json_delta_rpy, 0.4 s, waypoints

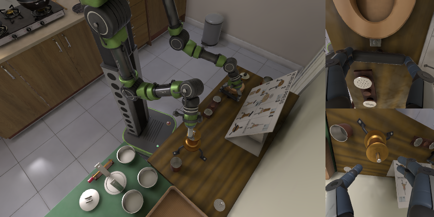R 469 -286 1125, 21 13 -97, -10 99 11, 79, tips 0 -49 145, 12 48 146, -12 47 147. L 593 178 902, 0 0 -100, 93 -36 0, 114, tips 0 64 146, 12 -66 147, -12 -66 147. Base. Camera 516 -705 1901, -25 50 -83, 91 41 -3

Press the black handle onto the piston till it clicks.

{"right": {"position": {"x": -66.1, "y": -35.8, "z": 25.4}, "rotation": {"roll": -2.6, "pitch": 3.1, "yaw": -3.7}, "thumb": {"thumb_x": 0.0, "thumb_y": -0.5, "thumb_z": 0.0}, "index": {"index_x": 0.0, "index_y": 0.5, "index_z": 0.1}, "middle": {"middle_x": 0.0, "middle_y": 0.4, "middle_z": 0.0}}, "left": {"position": {"x": -13.1, "y": -56.7, "z": 68.5}, "rotation": {"roll": 0.0, "pitch": 0.0, "yaw": -12.9}, "grip": 0.79, "thumb": {"thumb_x": 0.0, "thumb_y": -18.6, "thumb_z": 2.1}, "index": {"index_x": 0.0, "index_y": 17.0, "index_z": 3.0}, "middle": {"middle_x": 0.0, "middle_y": 17.0, "middle_z": 3.0}}}
